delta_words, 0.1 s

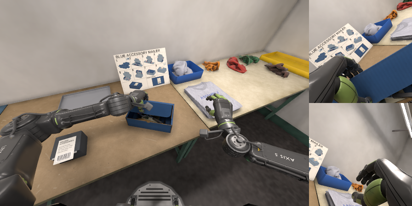R 269 385 367, -1 57 82, 12 -81 57, 26, tips 15 26 125, 21 67 125, 4 67 125, -12 68 122, -27 70 109. L -56 426 398, 19 95 26, -19 30 -94, 59, tips 15 -9 124, 21 -82 125, 4 -83 125, -12 -83 121, -27 -85 110. Base. Head 0 46. Camera 585, 0 72 69, 100 0 0

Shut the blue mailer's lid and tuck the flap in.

R right 3 down 1 away 1 cw 1 open 1t500500500i500500499m500500500r500500500l500500500 L left 2 down 23 near 12 tipaway 5 tipright 1 close 1t500498500i500498500m500499500r500498500l500498500 B500500500
